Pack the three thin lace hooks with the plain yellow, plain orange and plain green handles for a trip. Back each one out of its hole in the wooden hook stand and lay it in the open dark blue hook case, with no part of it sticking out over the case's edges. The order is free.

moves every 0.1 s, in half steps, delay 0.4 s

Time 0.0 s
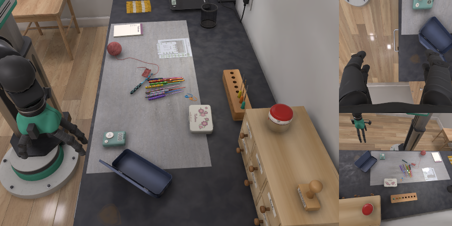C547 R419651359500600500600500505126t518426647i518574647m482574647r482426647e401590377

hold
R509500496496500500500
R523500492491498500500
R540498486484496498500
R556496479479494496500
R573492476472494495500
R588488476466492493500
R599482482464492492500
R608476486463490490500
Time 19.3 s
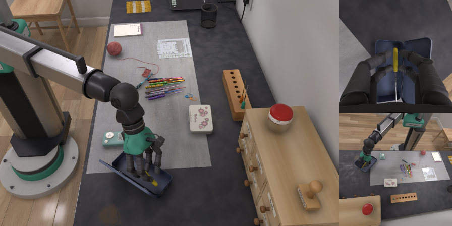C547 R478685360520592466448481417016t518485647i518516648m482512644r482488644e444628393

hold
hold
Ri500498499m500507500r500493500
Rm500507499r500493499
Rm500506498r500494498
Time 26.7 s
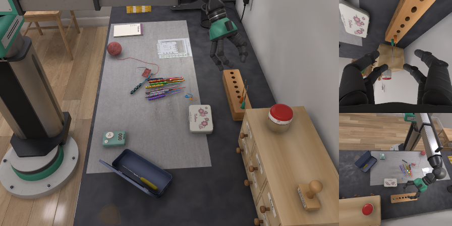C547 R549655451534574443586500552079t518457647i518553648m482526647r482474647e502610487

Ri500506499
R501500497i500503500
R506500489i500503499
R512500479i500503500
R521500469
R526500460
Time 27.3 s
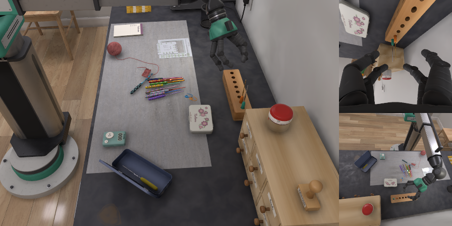C547 R549655451534574443586500552093t518457647i518566647m482526647r482474647e502610487

R524500461
R517500470
R511500482
R508500488
R503500492
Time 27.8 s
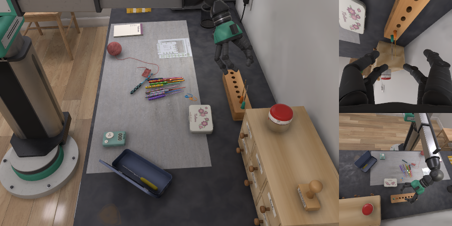C547 R553655444534574442586500552097t518457647i518571647m482526647r482474647e507610481

R501500497
hold
hold
R500504500
R500514500e500514500
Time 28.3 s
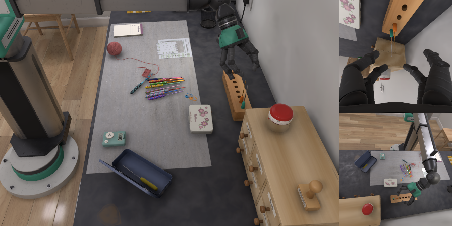C547 R556655439534574443586500552097t518457647i518571647m482526647r482474647e510610476

R500528500e500526500
R500542500e501538497
R500552500e503544497
R500558500e504544494
R500556500e504544494
R500554500e503544497
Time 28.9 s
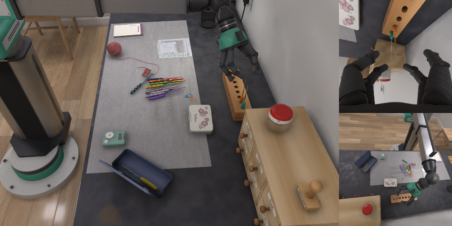C547 R556658439535574442586500552097t518457647i518571647m482526647r482474647e510613476

R500552500e501544497
R500550500e502544499
R500550500e502544499
R500550500e502544499
R500548500e500544500
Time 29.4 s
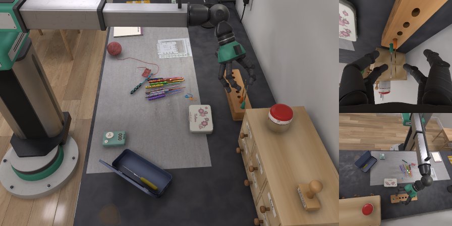C547 R556672439534576444586500552097t518457647i518571647m482526647r482474647e510625475

R500538500e497544503
R500524500e497528503
hold
hold
hold
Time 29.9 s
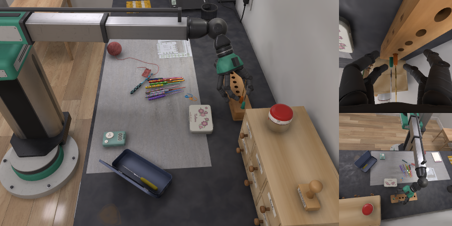C547 R556684439534575443586500552097t518457647i518571647m482526647r482474647e510638475

hold
Rm500496500r500504500
Rm500493498r500507498
Rm500493498r500507498
Rm500493498r500507498
Rm500495499r500505499
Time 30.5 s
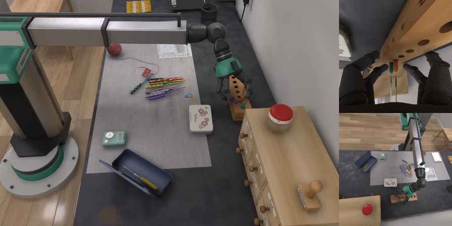C547 R556687439535574442586500552097t518457647i518571647m482526647r482474647e510641476

Rm500495500r500505500
Rm500495500r500505500
Rm500495499r500505499
Rm500494499r500506499
Rm500494498r500506498
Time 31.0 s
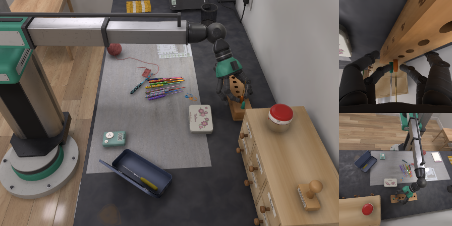C547 R556687439535574442586500552097t518457647i518571647m482516644r482483644e510641476

Rm500494498r500506498
hold
R500498500
R500492500e502490499
R500478500e502476499
R500462500e500464500
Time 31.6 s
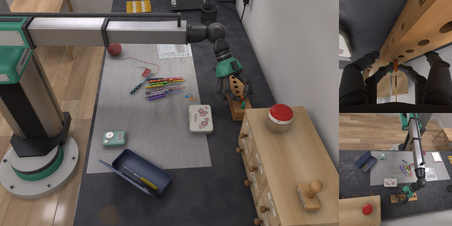C547 R556687439535574442586500552097t518457647i518571647m482512645r482488645e510641476

R500450500e499458503
R500444500e498456505
R500446500e497456503
R500450500e499456503
R500450500e501456502
R500450500e500456500
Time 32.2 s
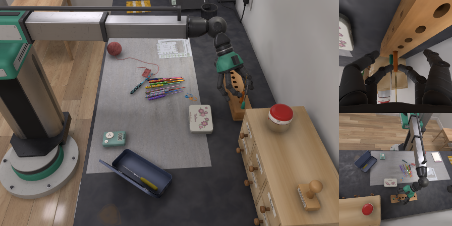C547 R556680439535574442586500552097t518457647i518571647m482512645r482488645e510634476

R500450500e500456500
R500458500e501456497
R500470500e505464496
hold
hold
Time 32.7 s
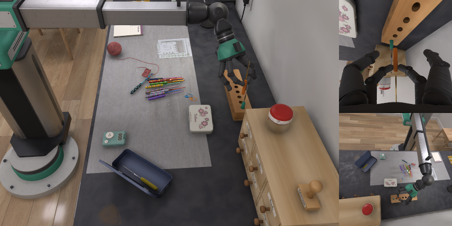C547 R556667439535573441586500552097t518457647i518571647m482512645r482488645e509622476

R500502500t500502500i500500499
Rt500509500i500497500
Rt500507501i500493502
Rt500506501i500493502
Rt500506501i500492502
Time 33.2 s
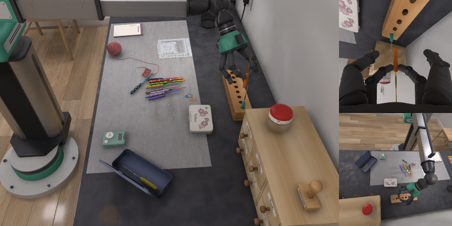C547 R556660439534574442586500552097t518457647i518571647m482512645r482488645e510615476

Rt500507501i500492502
Rt500508500i500492502
Rt500508499i500492501
Rt500509499i500492501
hold
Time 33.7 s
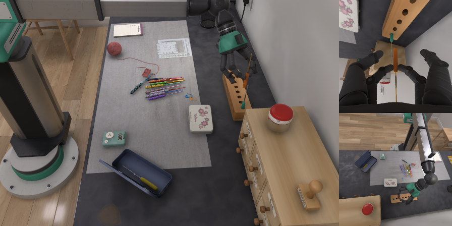C547 R556660439535574442586500552080t518467648i518563649m482512645r482488645e510615476

hold
hold
hold
R488500508505506496500t500505499i500484500
R477500517508512490500
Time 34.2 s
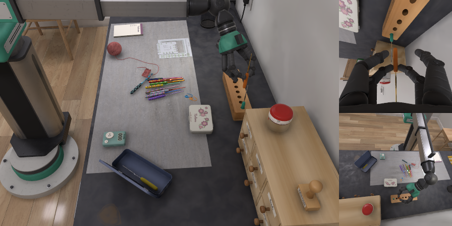C547 R556660439535574442586500552056t518480647i518551651m482512645r482488645e510615476

R464500523510516484500i500484500
R457502522514520478500t500501500i500484498
R457502511518526472500i500484498
R460502494523530468500i500485497
R464500464526534464500
R467496436527536464500
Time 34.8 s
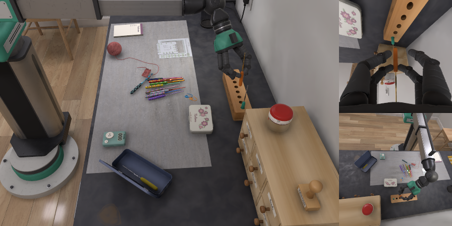C547 R551660442535575444589492545034t518485646i518535651m482512645r482488645e505615478

R468494414527536462500
R467492398527536462500
R468490389527534462500
R467490388526534464500
R463490387526534466500
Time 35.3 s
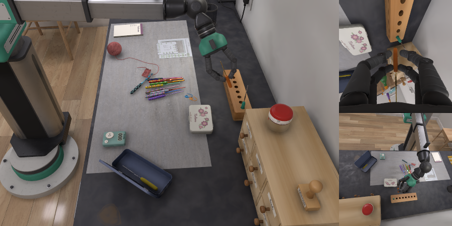C547 R541660436543574448589457512015t518485646i518517648m482512645r482488645e490615470

R459492389528534465500
R455494395532536468500
R453498405533538470500
R451504417534538474500
R450510428537538475500
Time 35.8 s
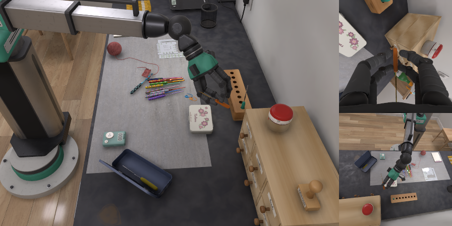C547 R532658407551570451566431471015t518485646i518516648m482512645r482488645e476615443

R447514436538540478500
R446516443540540482500
R445516450541540484500
R444516453542540486500
R443518460543540487500
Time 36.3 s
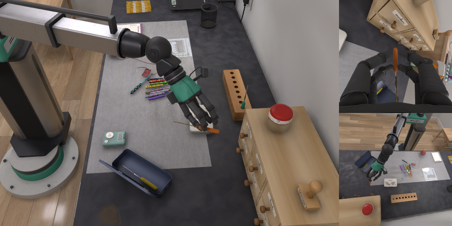C547 R519658382554571455529434431015t518485646i518516648m482512645r482488645e462615419

R443520466543538489500
R443522471542540492500
R444522477544540496500
R447520484541536499500
R450516487538534501500
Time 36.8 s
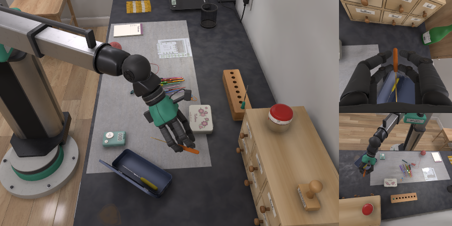C547 R503663369550579464488466407015t518485646i518516648m482512645r482488645e450614402

R460512494533530500500
R466510498528524503500
R473508499521518504500
R480506500517514503500
R487504499512510501500
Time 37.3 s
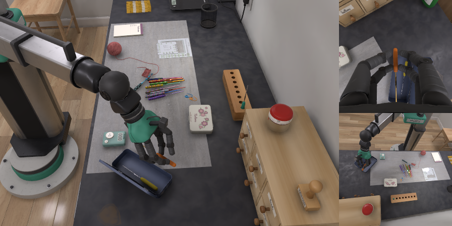C547 R488669364544588481454504411015t518485646i518516648m482512645r482488645e440615389

R494502501507506501500
R496502502
hold
hold
hold
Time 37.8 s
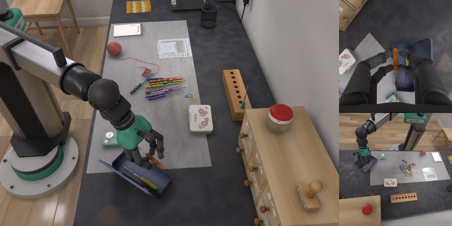C547 R481671364540591491439519423015t518485646i518516648m482512645r482488645e436615384

hold
R500504500
R500516500e499518498
R500532500e499532498
R502548499e504540498
R500556500e507544497
R500556500e505544498
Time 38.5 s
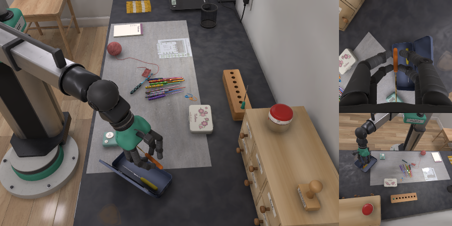C547 R480672364539592492438520424015t518485646i518516648m482512645r482488645e436615383

R500554500e502544499
R500552500e500544500
R500542500e494544501
R500526500e494528501
hold
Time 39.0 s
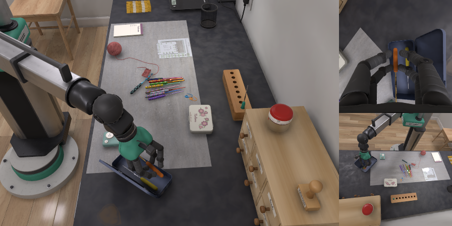C547 R480684364538592492438519424015t518485646i518516648m482512645r482488645e436626383

hold
hold
hold
Ri500498499m500507500r500493500
Rm500507499r500493499
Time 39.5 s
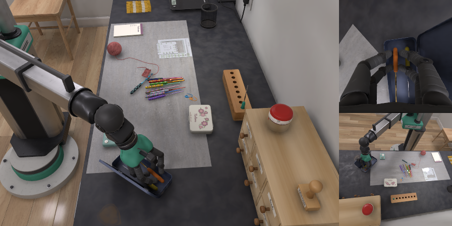C547 R481691364540591492438520424015t518485646i518516648m482512645r482488645e436635383

Ri500499499m500506498r500494498
Rm500503501r500497501
Rm500500502r500501502
Rm500497502r500503502
Rm500497502r500502502
Rr500501501
